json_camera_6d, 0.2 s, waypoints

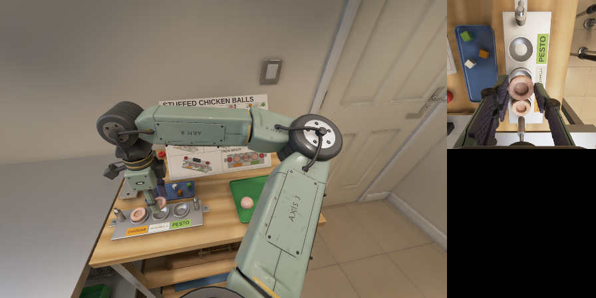R -190 146 458, 1 80 60, 16 59 -79, 40. Base. Camera 475, 0 -80 -60
{"arm": {"position": [-0.190, 0.146, 0.458], "rotation": [0.987, -0.102, 0.123, 0.160, 0.592, -0.790], "gripper": 0.040}, "base": [0.000, 0.000, 0.000]}

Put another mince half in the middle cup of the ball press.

{"arm": {"position": [-0.196, 0.171, 0.475], "rotation": [0.987, -0.094, 0.128, 0.159, 0.593, -0.789], "gripper": 0.039}, "base": [0.000, 0.000, 0.000]}
